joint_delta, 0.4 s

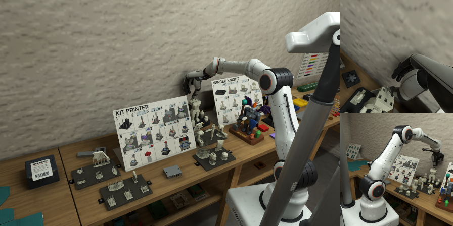R joints -8 31 76 12 35 -43, 824 171 196, 16 1 -99, 88 45 15, 27, tips 21 43 176, 34 91 178, 9 91 178, -14 57 94, -30 55 84. Torso joints 441. Base. Camera -479 646 853, 83 -22 -51, -22 -97 6

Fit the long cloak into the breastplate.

R500497491488514505502t501498501i500500500m500500500r500500500l500500499 B500500500
